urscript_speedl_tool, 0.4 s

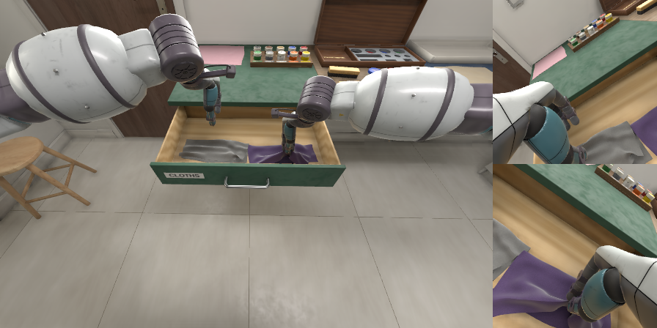R 153 497 468, -1 98 -21, 3 21 98, 0, tips 20 48 153, 29 63 155, 4 59 153. L -106 362 488, 0 100 -2, -2 -2 -100, 42, tips 21 -27 153, 30 -89 155, 6 -89 154. Base. Camera 1224, 0 79 62, 100 0 0

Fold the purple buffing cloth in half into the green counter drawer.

speedl(in_tool([-0.001, 0.017, 0.024, 0.06, 0.00, -0.01]), a=5) # right
rq_move(255) # right
set_thumb([-0.004, -0.019, 0.010]) # right
set_index([0.000, 0.016, 0.008]) # right
set_middle([-0.001, 0.012, 0.004]) # right
speedl(in_tool([0.000, 0.000, 0.000, 0.00, 0.00, 0.00]), a=5) # left
rq_move(166) # left
set_thumb([0.000, 0.000, 0.000]) # left
set_index([0.000, 0.000, 0.000]) # left
set_middle([0.000, 0.000, 0.000]) # left
set_base([0.000, 0.000, 0.000])
